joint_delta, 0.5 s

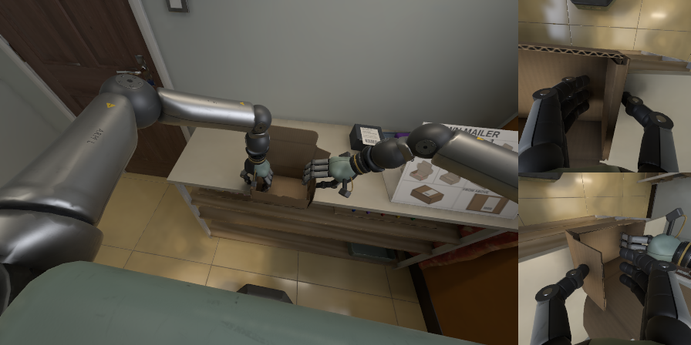R joints 78 55 -87 109 -51 10 55, 519 -104 926, 9 63 -77, -2 78 63, 45, tips 0 -33 145, 23 31 147, 0 30 147, -23 30 146. L joints 92 18 -113 86 -69 2 67, 549 96 821, 1 2 -100, 2 100 2, 45, tips 0 32 145, 23 -30 147, 0 -31 147, -23 -31 147. Torso joints 724. Base. Head 10 52. Camera 127 12 1443, 60 11 -79, 17 -99 0

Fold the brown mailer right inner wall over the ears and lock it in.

R457457501448543508484499t500501500i500500500m500500500r500500500 L494491494493501492505505t500500500i500487502m500495501r500503499 E499500
